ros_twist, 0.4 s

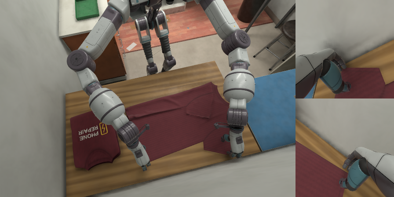R 884 -477 853, 0 1 -100, 100 -3 0, 38, tips 21 30 153, 30 88 154, 5 89 154. L 1017 -2 842, -1 1 -100, -100 4 1, 52, tips 21 -22 153, 29 -94 154, 6 -94 154. Base. Camera 951 -431 1801, -39 11 -92, 38 92 -5

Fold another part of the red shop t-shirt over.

right_twist: {linear: {x: 0.008, y: -0.001, z: -0.066}, angular: {x: 0.01, y: 0.00, z: -0.02}}
right_gripper: {position: 0.043}
right_thumb: {thumb_x: 0.000, thumb_y: 0.000, thumb_z: 0.000}
right_index: {index_x: 0.000, index_y: 0.000, index_z: 0.000}
right_middle: {middle_x: 0.000, middle_y: 0.000, middle_z: 0.000}
left_twist: {linear: {x: 0.002, y: -0.001, z: -0.049}, angular: {x: 0.00, y: -0.01, z: -0.03}}
left_gripper: {position: 0.052}
left_thumb: {thumb_x: 0.000, thumb_y: 0.000, thumb_z: 0.000}
left_index: {index_x: 0.000, index_y: 0.000, index_z: 0.000}
left_middle: {middle_x: 0.000, middle_y: 0.000, middle_z: 0.000}
cmd_vel: {linear: {x: 0.000, y: 0.000}, angular: {z: 0.000}}
